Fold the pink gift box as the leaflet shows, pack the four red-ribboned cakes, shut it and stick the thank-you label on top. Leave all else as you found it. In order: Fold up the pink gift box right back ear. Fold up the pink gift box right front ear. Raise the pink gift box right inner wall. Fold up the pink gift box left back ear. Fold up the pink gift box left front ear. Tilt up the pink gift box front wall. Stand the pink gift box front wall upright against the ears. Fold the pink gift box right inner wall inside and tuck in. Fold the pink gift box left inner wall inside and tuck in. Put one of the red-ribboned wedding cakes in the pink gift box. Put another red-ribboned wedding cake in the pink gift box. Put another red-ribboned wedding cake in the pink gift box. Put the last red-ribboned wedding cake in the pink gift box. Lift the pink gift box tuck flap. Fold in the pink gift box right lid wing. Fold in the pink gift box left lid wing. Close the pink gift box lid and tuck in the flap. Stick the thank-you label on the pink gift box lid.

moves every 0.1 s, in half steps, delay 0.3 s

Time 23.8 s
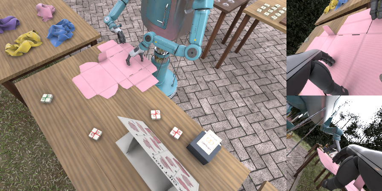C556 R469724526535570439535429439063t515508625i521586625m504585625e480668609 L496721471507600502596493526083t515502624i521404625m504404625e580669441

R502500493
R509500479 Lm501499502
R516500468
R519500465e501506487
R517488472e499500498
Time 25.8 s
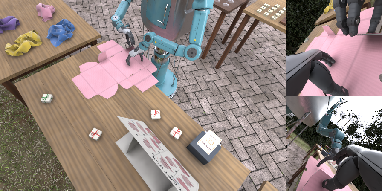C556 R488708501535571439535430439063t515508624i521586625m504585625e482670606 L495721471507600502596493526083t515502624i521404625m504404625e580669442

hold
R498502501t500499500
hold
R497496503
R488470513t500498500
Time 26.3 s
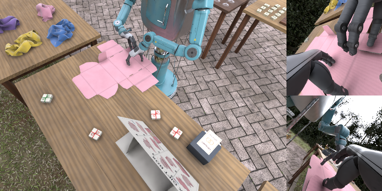C556 R491713497535571439535429439061t515510624i521586625m504585625e485673602 L496721471507600502596493526083t515502624i521404625m504404625e580669442

R478446528 L503510501
R468442540t500498499 L502500499
R461450549t500498500 L497490499501502497500t500496500i500503500m500502501
R458464557t500499500 L482488492501512502500t500490500i500508500m500509500
R456478564 L465490486500522506500t500487500i500512500m500511499
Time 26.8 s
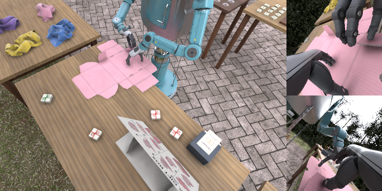C556 R489708500535571439535430438062t515509624i521586625m504585625e483670606 L496721471507600502596493526083t515502624i521404625m504404625e580669442

R458492570e493466543 L454496481500530506500t500487500i500512500m500511499
R462502573e496468540 L450500481500534506500t500488500i500512500m500512500
R465508576e503470535 L450500481499534509500t500490500i500512500m500512500
R467518575500502500500e509476529 L452500482499530509500t500498500i500505500m500507500
R472548560497512499500e524498512 L470504488500520506500t500498500i500504500m500505500
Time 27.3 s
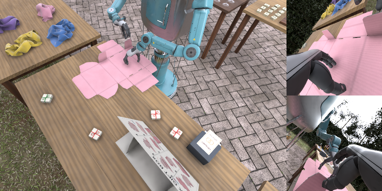C556 R478699515535571439535430438063t515508624i521586625m504585625e479662618 L490719468505600501599494512059t515489624i521416625m504414625e577666438

R473580542497522499500 L487508494t500498500m500503500
R476596533497528499500 L500512500t500501500m499500500
R475600531497528499500 L502512499t501493499i500506499m500503499
R475600531497530499500 L500512500t500498500i500501500m500501500
R472598528497530499500 L500512500t500495500i500503500m500502500
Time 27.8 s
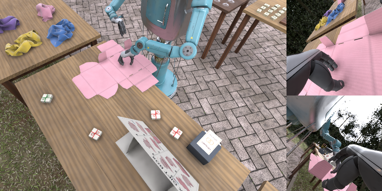C556 R469709531531570435530428437063t515508624i521586625m504585625e484659623 L480720465500600500600500491040t515481624i521427626m504426625e570662434

R473596523498530501500e509538445 L501512502t500501500i500497500m500500501
R475590512498528501500 L503514501t500501500i500497500
R480562486497522499500 L503518501m500499500
R482532460497514499500 L503522501i500497500
R484514446498510501500 L504526500t500501501
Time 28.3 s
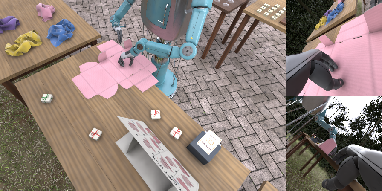C556 R462734538513567427512425434063t515508624i521586625m504585625e492670611 L480722465500600500600500491034t515478624i521430625m504428625e571662435

R484508448498508501500 L504530500t500500501i500497501
R489504466
Lt501495500i500502500m500501500
Rm500501500 Lt502490498i500505499m500503499
Lt502489498
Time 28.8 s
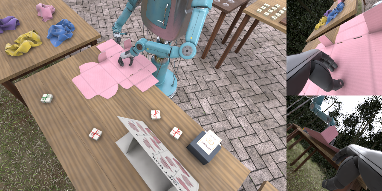C556 R458743530503564423503423436063t515508624i521586625m505585625e491676598 L479722465500600500600500491037t514480624i521428625m504428625e570662435

Lt502490499
R497490497m499501500
R498468494497498499500
R499450492496494500500 Li500502500
R499444487496492500500m500501500e507486540 Lt502493499i500501500m500499500
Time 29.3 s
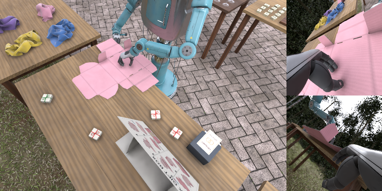C556 R457743528503564423503423436063t515508624i521586625m504585625e490676597 L479722465500600500600500491034t514480624i521430624m504431624e570662435

R502444482496490500500e498486533 Lt502494500m500499501
R506446476495484498500e489488521 Lt502495500i500500501
R508448471493480498500e480492510
R512454463493476498500 Lt502495500m500499500
R514460458497476499500 Lt502496500i500498500
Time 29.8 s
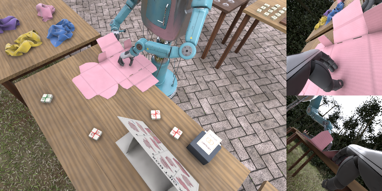C556 R457730525508562422507421439063t515508624i521586625m504585625e492673605 L479722465500600500600500491034t514480624i521431624m504430625e570662435

R517466455503478501500 Lm500498500
R519474454505482502500m501501500 Lt502497500i500497500
R521484453507486502500 Lt502496500
R521492455510488503500i500504500m500499500 Lt502494500i500500501m500501500
R523498459512492504500 Lt502491499i500502500
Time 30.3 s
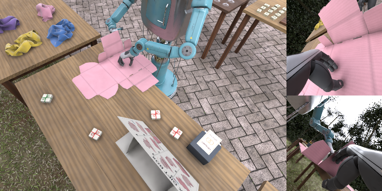C556 R462719515523560424518420442062t515508624i521583625m504586625e486672605 L479722465500600500600500491035t514480624i521431624m504429625e570663435

R516500470510496503500i501505500 Lt502490499m500502500
Lt502491499m500501500
R500502496i501504500 Lt502493499i500501500
Ri500503500 Lt502494500i500500501m500499500
Lt502495500
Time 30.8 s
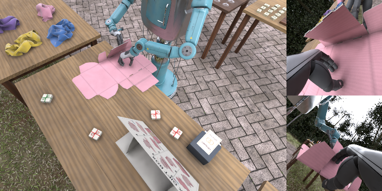C556 R468718506527567431525426438063t515508624i521585625m504585625e483672603 L479722465500600500600500491034t514480624i521431625m504430624e570663435

Li500499500
R499502498500498500500i500501500e507504495 Lt502496500i500498500m500499500
Re522512485 Li500497500
Re536516477 Lt502496500i500499500
Ri500499500e541518473 Lt502493499i500501500
Re536516476 Lt502491499i500502500m500501500
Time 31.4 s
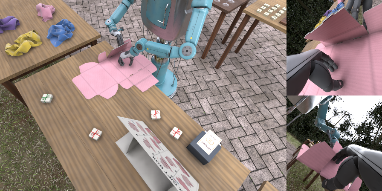C556 R468718506528567431525425438064t515508624i521587625m504585625e484673602 L479722465500600500600500491035t514480624i521431624m504429624e570663435

Lt502490499
hold
Ri500499500
Lt502491499
Ri500498500
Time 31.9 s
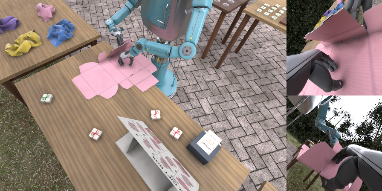C556 R468718506528566431525425438064t515508624i521587625m504585625e492676597 L479722465500600500600500491034t514480623i521431624m504430624e570662435

R498502501
R483504528 Lt502492500i500501500
R468506566
R469510591i501499500 Lt502493500
R488512597 Lt502494500
R516496592 Lt502495500i500500501m500499501
R536474583502502499500t500499500i500502500m500502500 Lt502496500i500499501
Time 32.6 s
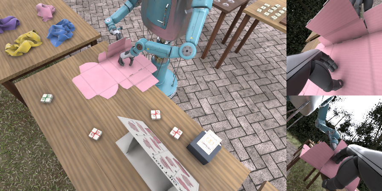C556 R465718513528567431525425438063t515508624i521585625m504585625e491675600 L479722465500600500600500491034t514479624i521431624m504430624e570662435

R533466547511506500500t500494500i499508500m500507500 L507522497
R517472506520514503500t500490500i499511500m500510500 L507514497t502497500i500498500m500498500
R505476481527520503500m500508500 L506506498i500498500e505496496
R502476478529522502500 L506496498m500499500
R505476479529520504500 L506488493t501502501i500497501m500497501
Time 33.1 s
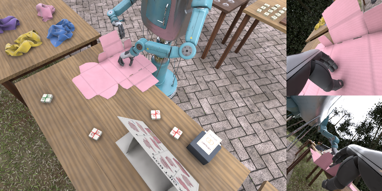C556 R468715534526569432524428435067t515506624i522588625m504588625e498668615 L479722465500600500600500491034t514479624i521431625m504429625e570662435

R507476478529520504500 L504480488t500509501i500491501m500492501
R507474478529520504500 L505476481t500513500i500487500m500488500
R506472476529522502500 L507478478t500512500i500489500m500490500
R508472471527522503500 L508478477
R509472469527520503500 L510480475t500503500
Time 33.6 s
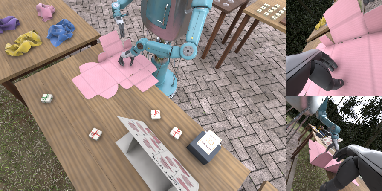C556 R469709530513585449513448416084t515497624i521596625m504596625e502662624 L481720464500600500600500491040t515480625i521426626m504425626e571661433

R509474467527520504500 L510480470m500499500
R509476467529522504500 L510480466
R508480460527524503500 L512480463
R510484449524526501500 L512480465
R518492431520528501500 L512480465
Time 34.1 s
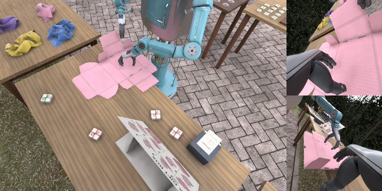C556 R471702523503595470498470404084t515497624i521596625m504596625e501662623 L483714457500600500600500491062t515492625i521415626m504415626e574657428

R525500415515530499500e523548388 L512480465
R530506405510530498500e502534400 L512482463
R530510405508530499500e486524409 L510482466
R520508435504522500500e487514439 L506486476
R509504473 L505494490
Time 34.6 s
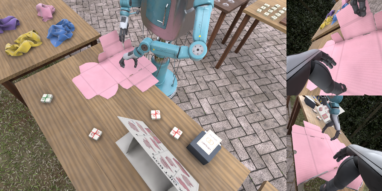C556 R475699508498599490475489404084t515497624i521596625m504596625e509677599 L486709448500600500600500491062t515492625i521415626m504415626e579652423

hold
hold
hold
L500502500
hold
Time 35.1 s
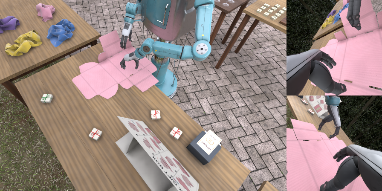C556 R480701495497600494461493408084t515497624i521596625m504596625e507680585 L488706443500600500600500491062t515492625i521415626m504415626e581649421

hold
L500502500
hold
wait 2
R503524486507500497500e475502486 L502500482503506514500
R504548473514502492500e453504473 L505498464508512527500
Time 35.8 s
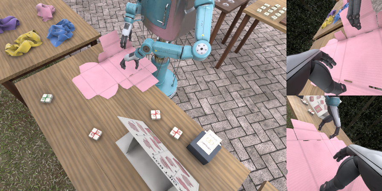C556 R480701495497600494461493408084t515497624i521596625m504596625e507680586 L488706443500600500600500491062t515492625i521415626m504415626e581649421

R501558470516504492500e447502469 L507496452510514532500
R501554476514502492500e458500473 L508496454510514532500
R501544485509502496500e466498485 L506494461507512529500
R501534491e474498493 L506496466505510524500
R502530493502500499500e480498499 L504498466506508521500
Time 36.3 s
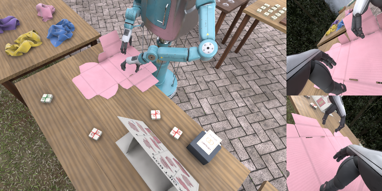C556 R481710491501600503459503409084t515497624i521596625m504596625e500680581 L488705437483598506597518484062t515492625i521415626m504415626e588646419

R500528496498500501500e490498506 L503500464507508523500
R499526498494500502500 L504498460506510526500
R503522503489500504500 L508498460507514529500
R503514503481500507500 L509498456508514533500
R501508504476500511500 L508502454509514535500
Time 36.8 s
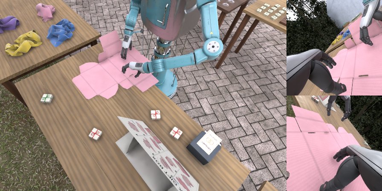C556 R481719489502600505459506409084t515497624i521596625m504596625e494680580 L489704427463592514589539478062t515492625i521415626m504415626e593643418

R501506504476500511500 L507504457509514535500
R501506504476500511500 L504514466507512529500
R501508504476500509500 L498532477503508520500
R501508504476500511500 L490548491502504512500
R501508502475500512500t500502500 L486560503
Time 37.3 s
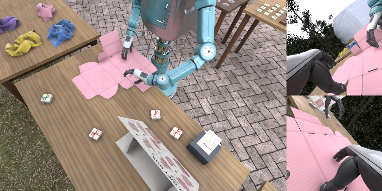C556 R481722489494599488459487410084t515497624i521596625m504596625e497679588 L490704416440576526570565472062t515492625i521415626m504415626e591657429

R501506502480500510500 L487552509
R500504500489500504500t500502501 L493530505
L498510501
hold
R500502500
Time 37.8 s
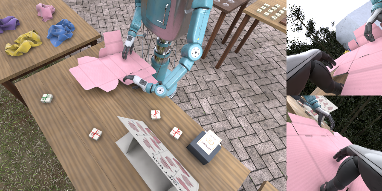C556 R481723489486594470461467414084t515497624i521596625m504596625e503678596 L487715416435570529564571471062t515492625i521415626m504415626e575662434

Rt501502500
Rt501502500 L490500508
Rt501502500 L477500518t500501500
L469500525
R500500500502500499500 L469500525e491502504
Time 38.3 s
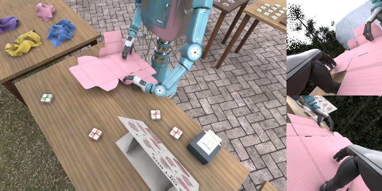C556 R481723489486594469461466414084t515497625i521596625m504596625e504677596 L487716416436571529565571471062t515491625i521415626m504415626e574662434

R499500498513500495500 L480498516
R499498496525500488500 L493496505
R496498495535500484500 L498494501
R498498494537500484500 L500494500
R498498494537500484500t500499500 L500492500
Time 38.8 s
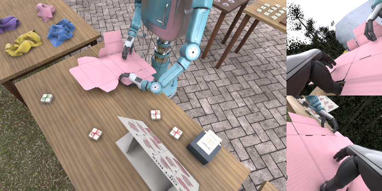C556 R481723489488596475460472413082t516499625i521596625m504596625e503678595 L481716421436571529565571471062t515492625i521415626m504415626e572663435

R500500494536500482500 L499490503t500499500
R499502498525500488500 L489480511
R501506502m501500501 L481466522
L472460532
L466462541
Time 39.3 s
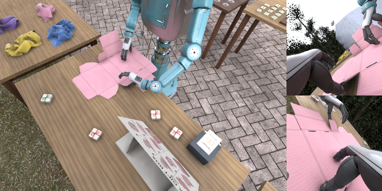C556 R481722488502600505458505409083t516498625i521596625m503596624e495680581 L481713421436571529565571471063t515493625i521415626m504415626e574663435

L462474545t501498500
L460488547
L460502547
Rm501499502 L462514545e473508514
L467522536t502498500
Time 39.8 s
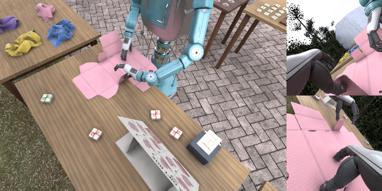C556 R481721488502600507458507409083t516498625i521596625m504596625e494680579 L473705431436571529565570471063t514493624i521415626m504415626e578664435

L473528530
L480532525
Rm502499501 L484534519
L491522510
hold
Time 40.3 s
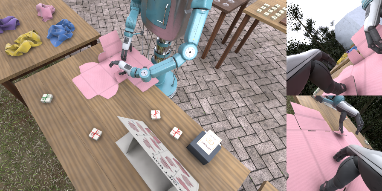C556 R481721488502600506458507409083t516498625i521596625m504596626e494680579 L464710441436571529565571471062t516491624i521415626m504415626e571666439

L500502500
Lt500501500
Lt499501500
L504490494t499502500
L517456478
L532426462
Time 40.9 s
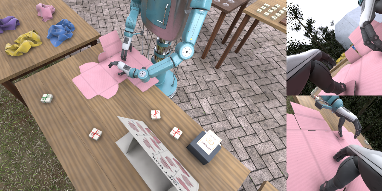C556 R480721488502600506458507409083t516498625i521596625m504596626e494680579 L463713443436571529565571471061t516490624i521415626m504415626e567667442

L548422447
Rm500499500 L561434447e569466452
L581456460
L597474480
Rm501500501 L604490498500502500500
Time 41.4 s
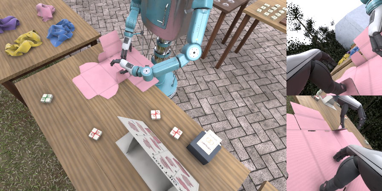C556 R480721488502600506458507409083t516498625i521596625m505596626e494680579 L469701436436571529565570471062t515492624i521415626m504415626e577664435

L606504513500506500500
Rm501499501 L602518525500512500500e578484513
L597526535501516502500e564492521
L593530541501518502500e556498528
L592534544500518500500e551496526
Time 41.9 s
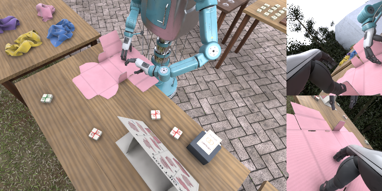C556 R481721488502600506458507409083t516498625i521596625m504596625e494680579 L493695432436571529565570470062t515492624i521415626m504415626e601658431

L592536544500518500500e548490520
L589538543502518499500e541488518
L580544542502518499500e531494518
L566552539499516498500e515504518
L537560531e496520519
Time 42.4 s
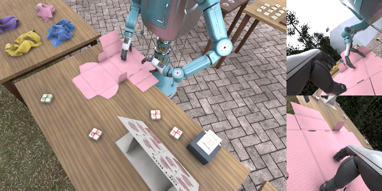C556 R481721488502600506458507409083t516498625i521596625m504596625e494680579 L518703442441571538559571461062t515492624i521415626m504415626e617656437

Rm501499502 L510566522e477532519
L491568516
L487560511
Rm501499501 L491534505
hold
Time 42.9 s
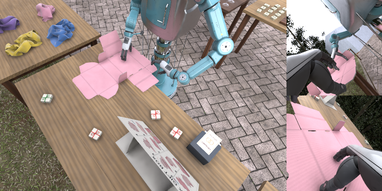C556 R481721488502600506458507409083t516498625i521596625m504596625e494680579 L532717452445571544555571455062t515492624i521415626m504415626e619658443

L500500500
hold
Rm501499500
hold
hold
L499500498
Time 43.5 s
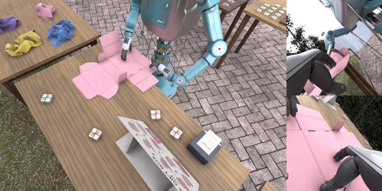C556 R480721488502600506458507409083t516498625i521596625m504596625e494680579 L530725453445571544555570455062t515492624i521415626m504415626e614663445

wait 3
L487500509
Rm501499501 L476500520
L469500525
L470496522
L479476517
L489454511e520480486
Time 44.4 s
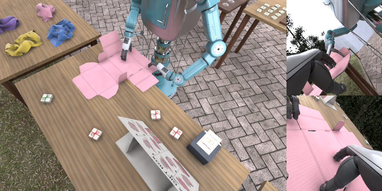C556 R480721488502600506458507409083t516498625i521596625m504596625e494680579 L527725456445571544555570455062t515492624i521415626m504415626e613664446

L494444507e527472481
L491442510e523476482
L484444519e517482487
L475446529t500499500e509488490
L465458541e496498495
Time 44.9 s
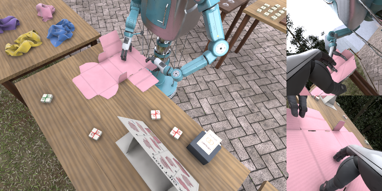C556 R480721488502600506458507409083t516498625i521596625m504596625e494680579 L523715459446571544555570455063t515493624i521415626m504415626e615661444

L457472549t500498500e485508499
L455490551e475520507
Rm501499502 L457506551t500497500e471528513
L462522545e469530519
L468530538e467530521
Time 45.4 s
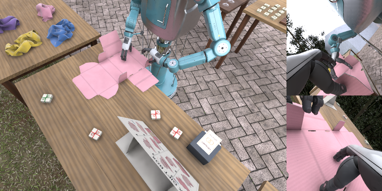C556 R480721488502600506458507409083t516498625i521596625m504596625e494680579 L515705469446571544555570455064t515493624i521415626m504415626e617659442

Rm501499501 L475536529e472526522
L483536522
L489522511t501499501
Rm501499500
Lt501500500
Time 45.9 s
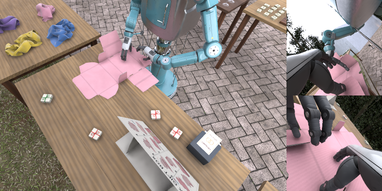C556 R480721488502600506458506409083t516498625i521596625m504596626e494680579 L506711479445571544555570455061t515491624i521415626m504415626e609666447

L500502500
Lt500501500
Lt500502500
Le502510521
Le502518540
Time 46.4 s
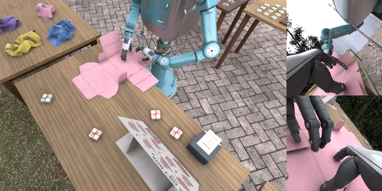C556 R480721488502600506458507409083t516498625i521596625m504596625e494680579 L505713480445571544555570455060t515490625i521415626m504415626e607668448

Lt500502500e502522551
Le499522552
Le496522551
Lt500502500
Lt500502499
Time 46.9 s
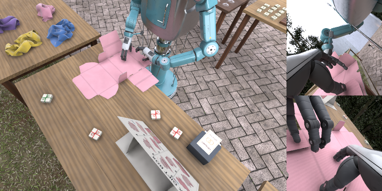C556 R480721488502600506458507409083t516498625i521596625m504596625e494680579 L505713480445571544555570455062t515491625i521415626m504415626e608671455

Lt500502499
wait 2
L514464482
L529430465
Rm500499501 L548424452
R503510503t500502500i500497500m500496501 L560442451t500495501i500501500m500503500
